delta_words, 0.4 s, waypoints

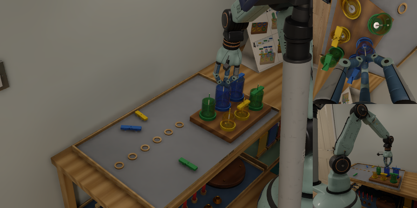R 252 801 1262, -4 100 0, -70 -3 72, 0, tips 0 -6 146, 9 5 146, -5 3 146. Base. Camera 948, 0 58 81, 100 1 0

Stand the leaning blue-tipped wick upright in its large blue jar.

R right 0 open 11t500491500i507504500m492504500 B500500500
